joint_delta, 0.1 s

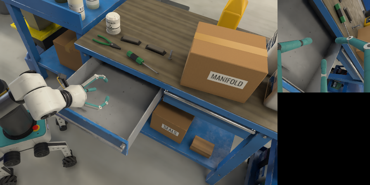R joints -11 19 23 131 59 -78 29, 496 -302 238, 67 48 -57, 73 -57 38, 66, tips 0 -39 200, 34 19 200, -34 20 200. Torso joints 419. Base. Camera 413 -845 904, 26 56 -78, 93 -35 6

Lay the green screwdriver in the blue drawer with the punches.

R640518330487326407672501t500500500i500500500m500500500 B500500500
